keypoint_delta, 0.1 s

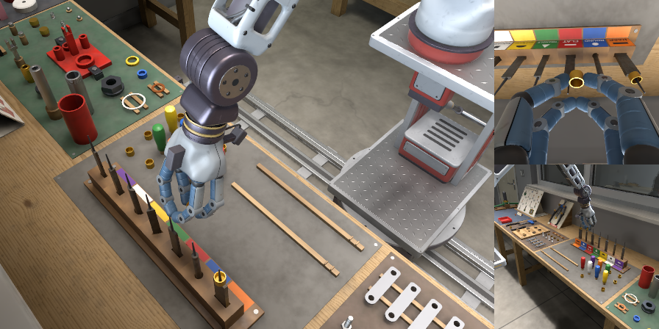R -97 589 384, -25 94 -23, 69 0 -73, 14, tips 18 -15 146, 18 15 146, -18 5 146, -18 -7 146. Camera 786, 0 78 63, 100 0 0

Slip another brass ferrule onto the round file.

R505487455511500488491499509t500505498i500492497m500493497r500507497
